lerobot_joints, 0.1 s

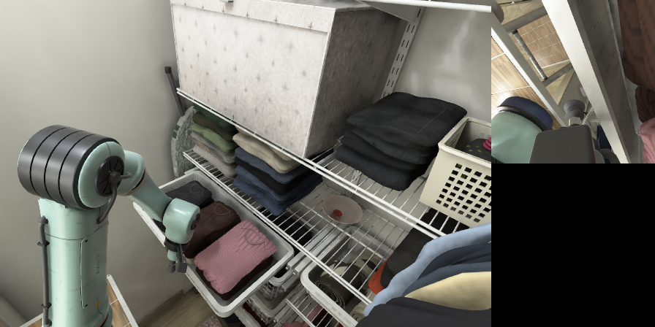R joints -2 12 33 141 6 44 -49, 504 57 68, -31 0 -95, 94 -17 -31, 40. Camera 347 -402 793, 56 58 -59, 74 -67 4
{"j1.pos": -2.1, "j2.pos": 11.7, "j3.pos": 33.4, "j4.pos": 141.1, "j5.pos": 5.8, "j6.pos": 44.0, "j7.pos": -49.0, "grip.pos": 100}

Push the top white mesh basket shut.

{"j1.pos": -1.7, "j2.pos": 13.1, "j3.pos": 32.7, "j4.pos": 139.1, "j5.pos": 4.5, "j6.pos": 44.9, "j7.pos": -49.1, "grip.pos": 100}
